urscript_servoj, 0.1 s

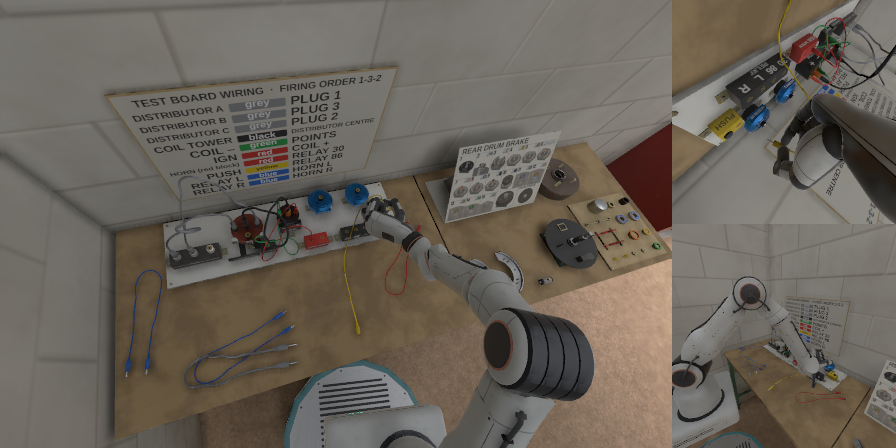R joints 16 36 114 -40 -61 -55, 783 -48 152, 97 -16 -17, 10 95 -28, 0, tips 25 53 155, 26 78 157, 9 65 88, -15 61 79, -32 59 72. Torso joints 539. Base. Camera 300 244 989, 42 -14 -89, -9 -99 11
servoj([0.2735, 0.6269, 1.9847, -0.6976, -1.0667, -0.9565])
rq_move(255)
set_thumb([0.025, 0.053, 0.155])
set_index([0.026, 0.078, 0.157])
set_middle([0.009, 0.065, 0.088])
set_ring([-0.015, 0.061, 0.079])
set_little([-0.032, 0.059, 0.072])
set_torso([0.539])
set_base([0.000, 0.000, 0.0000])

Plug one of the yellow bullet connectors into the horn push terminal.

servoj([0.2326, 0.6981, 1.9645, -0.4457, -1.0955, -0.9054])
set_thumb([0.026, 0.064, 0.150])
set_index([0.028, 0.067, 0.150])
set_middle([0.009, 0.064, 0.089])
set_little([-0.031, 0.059, 0.072])
set_base([0.000, 0.000, -0.0004])
